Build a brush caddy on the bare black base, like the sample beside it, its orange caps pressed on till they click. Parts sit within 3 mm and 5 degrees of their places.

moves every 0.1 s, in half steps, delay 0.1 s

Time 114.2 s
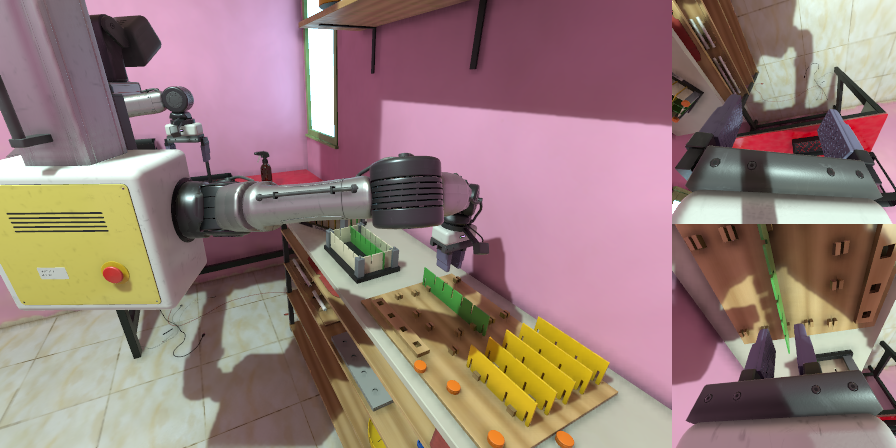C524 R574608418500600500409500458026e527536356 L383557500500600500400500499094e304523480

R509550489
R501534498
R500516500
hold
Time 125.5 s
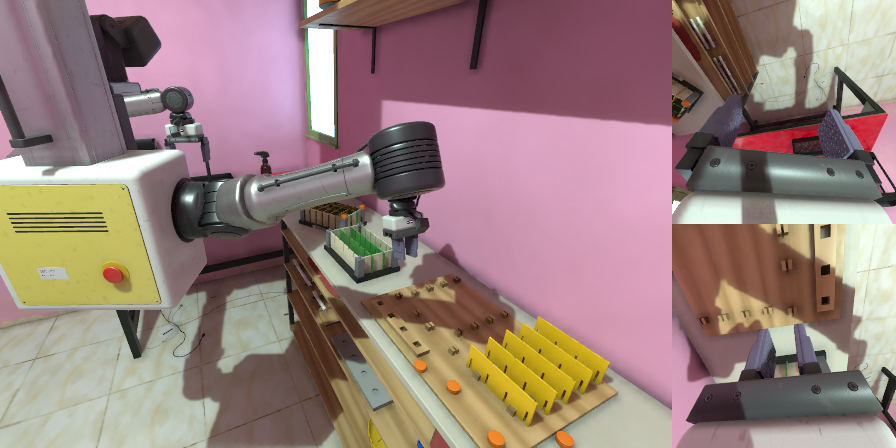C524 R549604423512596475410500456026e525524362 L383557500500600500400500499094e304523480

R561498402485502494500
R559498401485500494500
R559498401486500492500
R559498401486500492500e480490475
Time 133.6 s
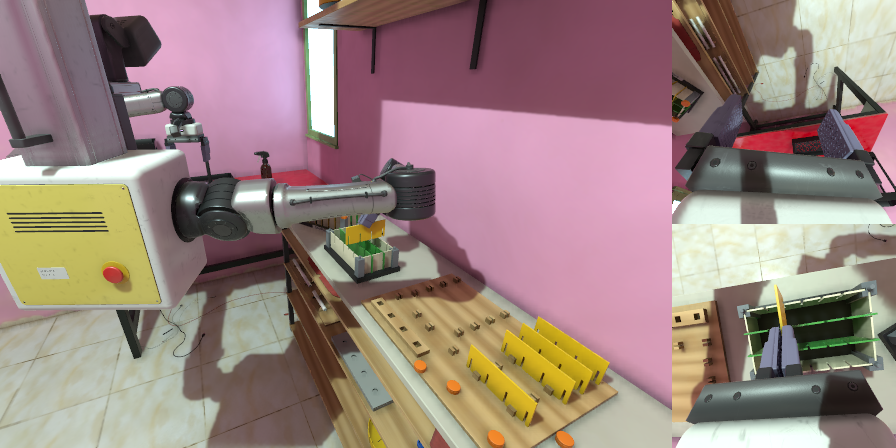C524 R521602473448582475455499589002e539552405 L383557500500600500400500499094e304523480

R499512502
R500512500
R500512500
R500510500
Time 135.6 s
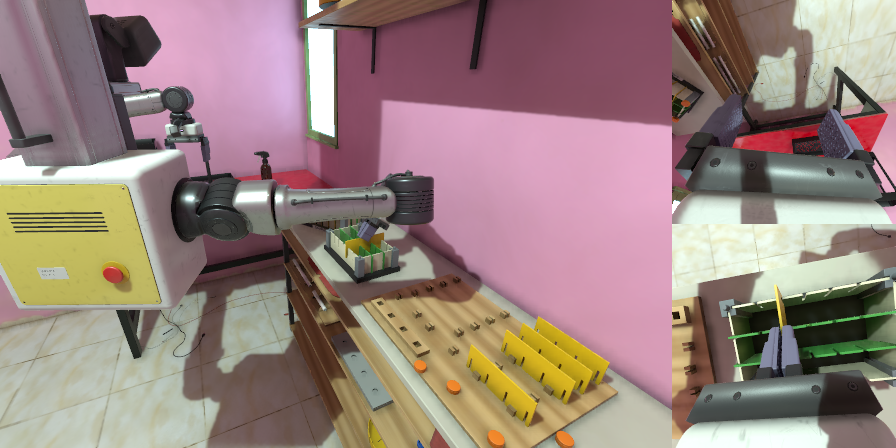C524 R520614474448582475455499589002e539556406 L383557500500600500400500499094e304523480

R500510500
R500512500
R500512500
R500512500
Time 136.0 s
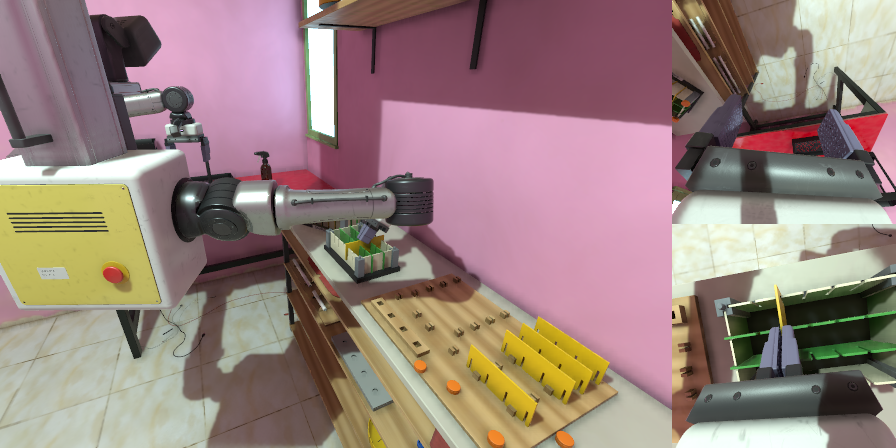C524 R520616474448582475455499589002e539557407 L383557500500600500400500499094e304523480

R500510500
R500512500
R500512500
R500510500
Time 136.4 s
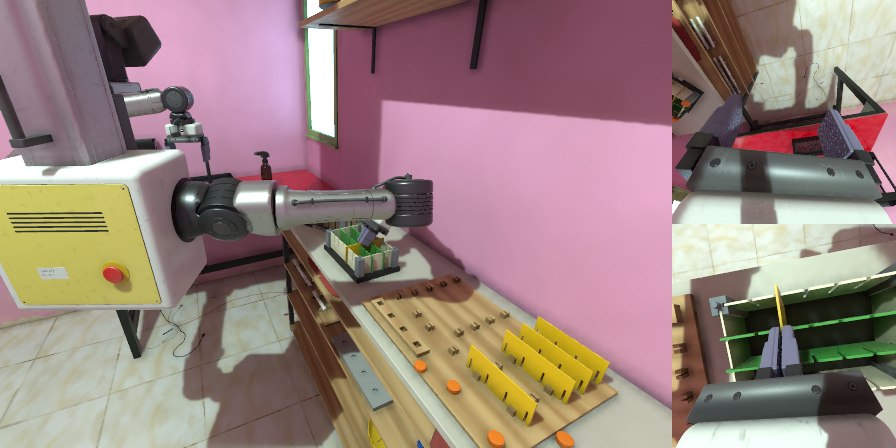C524 R521619474448582475455499589002e539558407 L383557500500600500400500499094e304523480

R500506500
hold
hold
R500502500500500500512
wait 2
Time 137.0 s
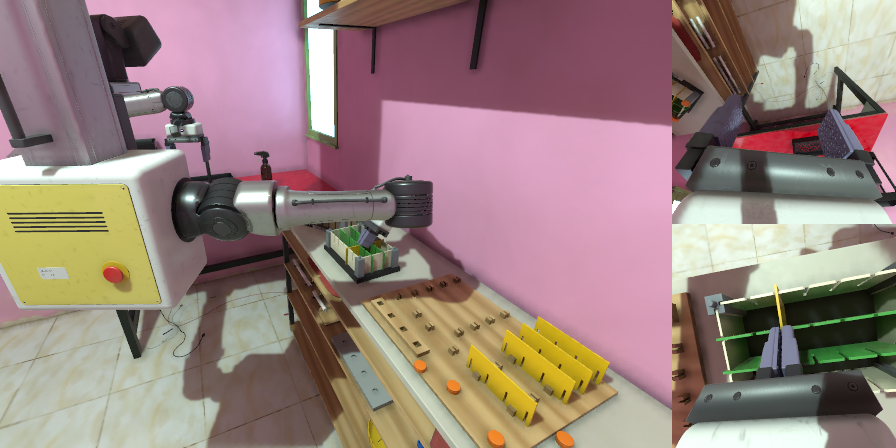C524 R521619474448582475455499589002e539558407 L383557500500600500400500499094e304523480

hold
hold
hold
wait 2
R500480500
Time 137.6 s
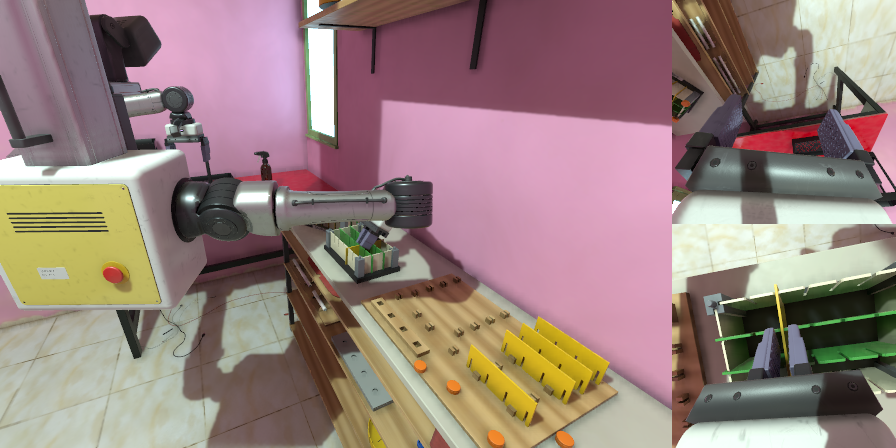C524 R521620474448582475455499589014e539559407 L383557500500600500400500499094e304523480

R500458500
R501430496
R504420489500498500512
R515436467500490500500
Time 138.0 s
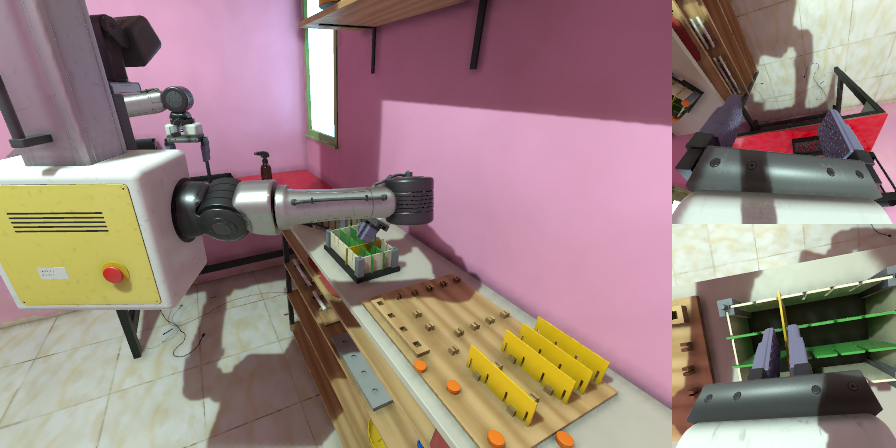C524 R521612473448582475455499589014e539555406 L382557500500600500400500499094e304523480

R526464441500478500500
R536486415499468502500
R543496399499462502500
R549500390500458500500
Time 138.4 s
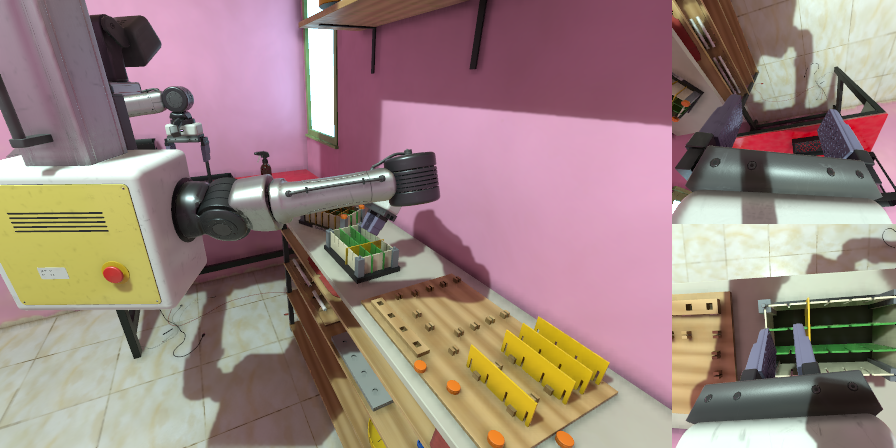C524 R526603460453582467441499581026e537537398 L383557500500600500400500499094e304523480

R551500389500458500500
R550500391498458499500
R550500391498458499500
R549500390501458498500
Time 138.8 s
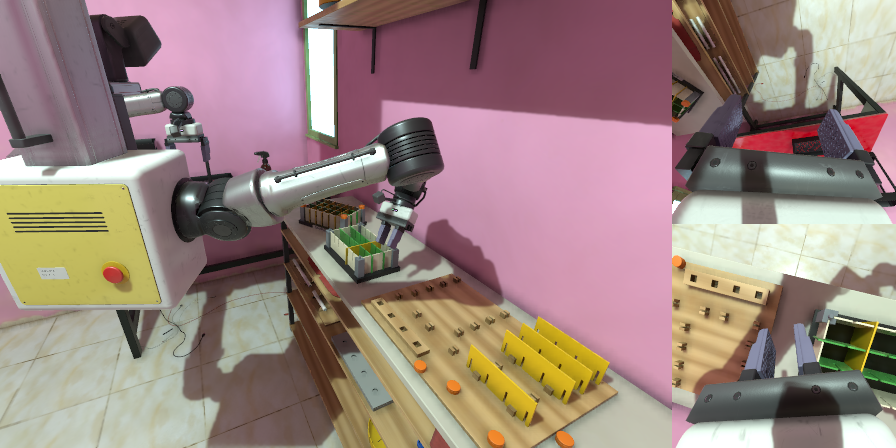C524 R537603438465582454420499560026e533525389 L383557500500600500400500499094e304523480

R550500391501460498500
R550500393500460500500
R550500393498458499500
R549500395498458499500
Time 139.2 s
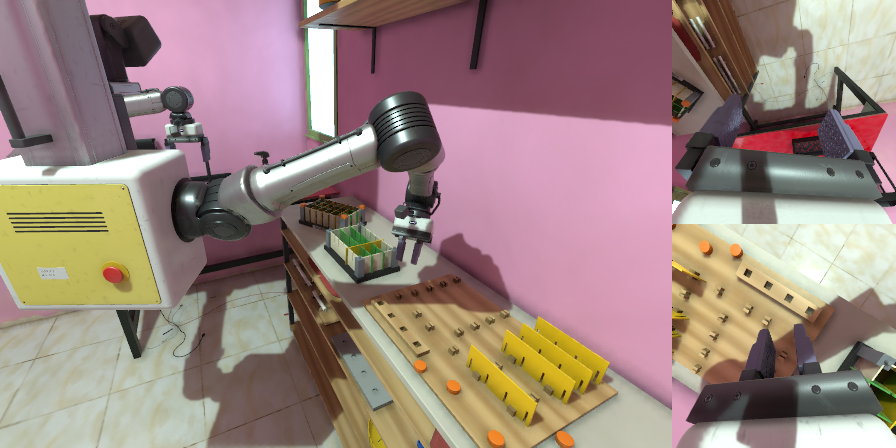C524 R547603415479582447406499535026e527516379 L383557500500600500400500499094e304523480

R550500393498458499500
R551500395500458500500e471478449
R552500394501458498500
R552500394501460498500
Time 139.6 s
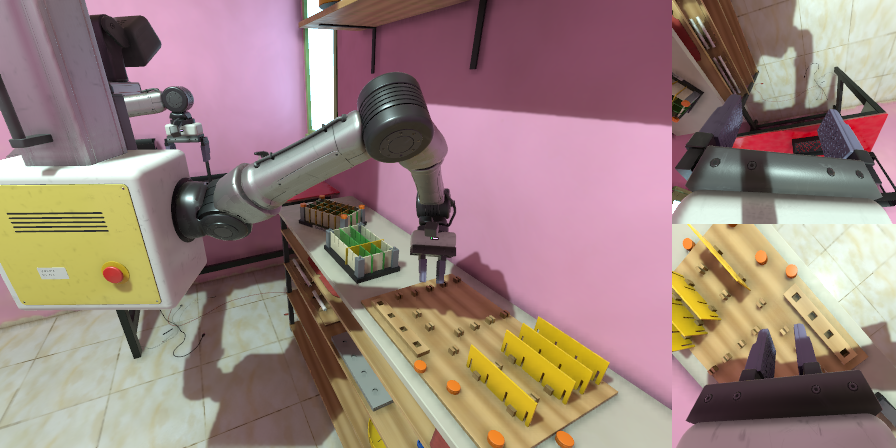C524 R557603393496582443400499506026e521511369 L383557500500600500400500499094e304523480

R551500395500460500500
R550500397500458500500
R549500399501458498500
R542502411501462498500
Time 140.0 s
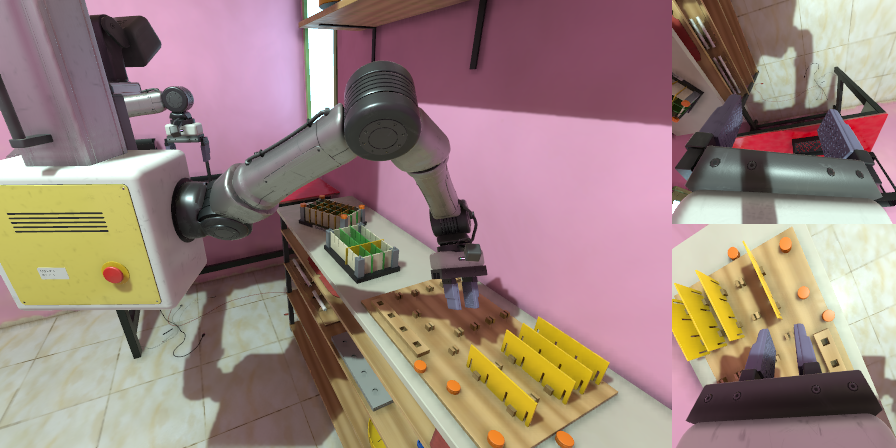C524 R568603372513582444403500477026e515508360 L383556500500600500400500499094e304523480

R535508430501466498500
R526528452500478500500
R517548468
R508548486
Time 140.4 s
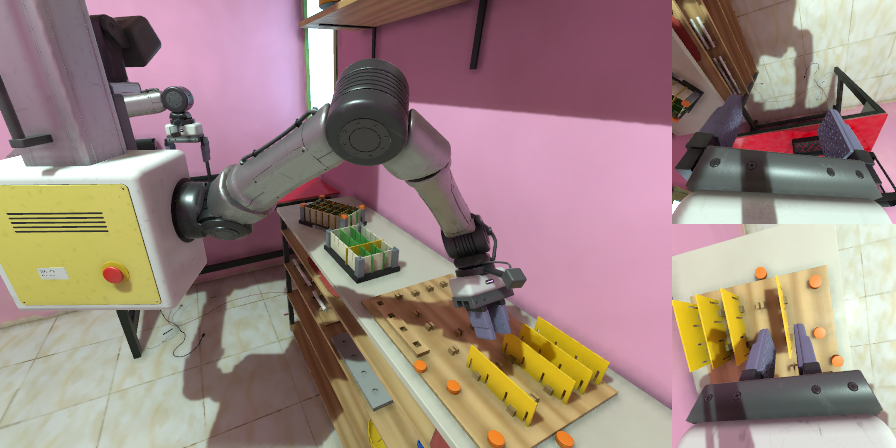C524 R574607358524582448409500458026e514511356 L383557500500600500400500499094e304523480

R501532496e513522499
R500514500
R500506500
hold
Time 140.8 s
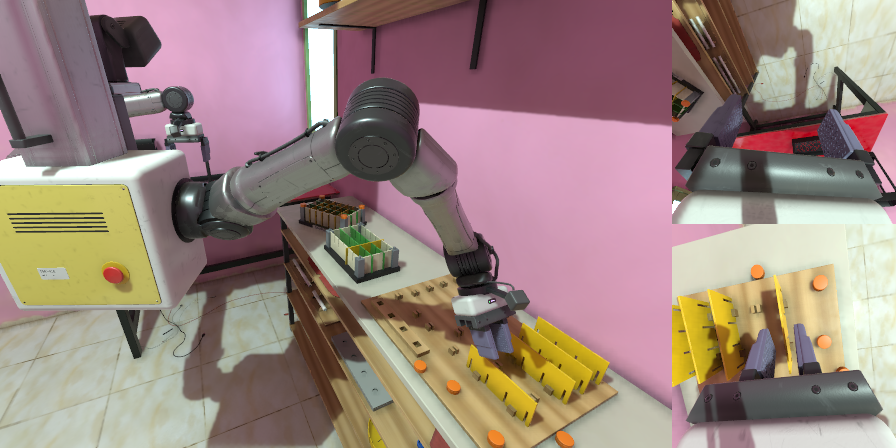C524 R575613357524582448409500458026e516514355 L382557500500600500400500499094e304523480

hold
R507510494498498499500
R512522486
R515530480
